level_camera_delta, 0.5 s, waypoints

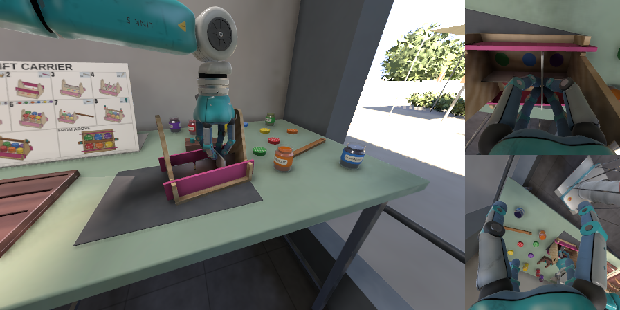R 276 -117 235, 0 100 0, -99 0 -14, 126, tips 0 -73 123, 72 0 123, 0 72 123, -72 0 123. L -38 158 321, -1 100 0, 29 1 96, 6, tips 0 9 123, 11 0 122, 0 -11 122, -9 0 123. Base. Head -8 27. Camera 199, 0 46 89, 100 0 0

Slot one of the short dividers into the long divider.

R500500500 L498483499500500500528t500515501i514500501m500485501r484500500 B500500500
